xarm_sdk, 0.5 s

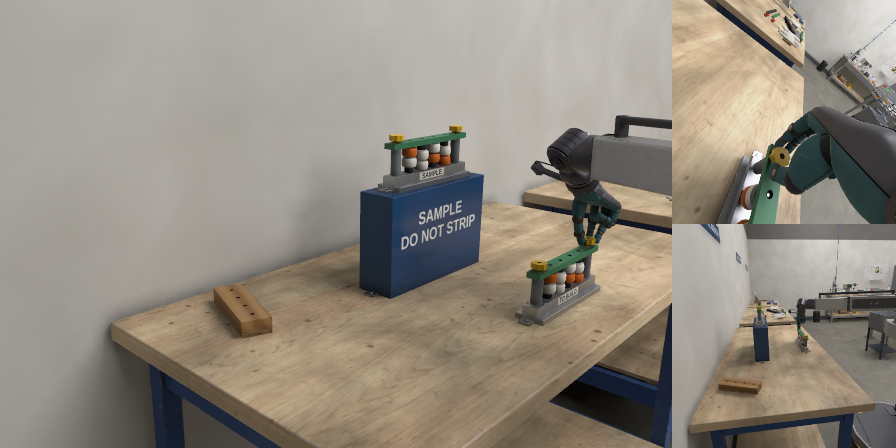R 708 -292 120, 1 0 -100, -3 -100 0, 22, tips 16 29 122, 24 65 123, 6 67 123, -7 29 64, -17 30 57. Base. Camera -79 921 526, 79 -55 -27, -58 -82 0
arm.set_servo_cartesian([707.8, -291.8, 120.0, -179.9, -0.9, -1.7])
arm.set_gripper_position(197)
arm.move_thumb(15.8, 29.5, 121.9)
arm.move_index(24.0, 65.3, 122.9)
arm.move_middle(5.9, 67.0, 123.0)
arm.move_ring(-7.5, 28.8, 64.2)
arm.move_little(-16.9, 30.5, 56.8)
base.move(0.0, 0.0, 0.0)

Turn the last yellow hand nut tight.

arm.set_servo_cartesian([708.0, -293.3, 120.5, -180.4, -0.3, -50.9])
arm.set_gripper_position(210)
arm.move_thumb(15.6, 28.2, 121.8)
arm.move_index(24.2, 66.0, 122.8)
arm.move_middle(6.0, 67.9, 122.9)
arm.move_little(-16.0, 30.6, 58.2)
